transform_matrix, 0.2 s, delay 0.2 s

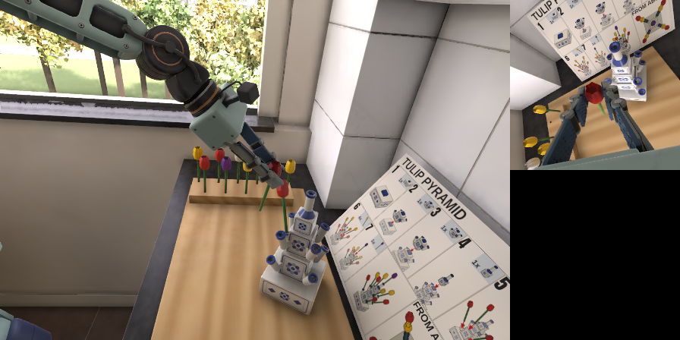R 662 -35 1185, 67 -14 -73, -43 -87 -23, 26. Base. Camera 447 -464 1468, 33 80 -51, 94 -34 8
matrix: 0.606 -0.433 0.667 0.662 -0.468 -0.873 -0.141 -0.035 0.643 -0.227 -0.731 1.185; gripper: 0.026
base: 0.000 0.000 0.000

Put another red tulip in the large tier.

matrix: 0.564 -0.532 0.631 0.634 -0.588 -0.796 -0.145 -0.131 0.580 -0.289 -0.762 1.189; gripper: 0.018
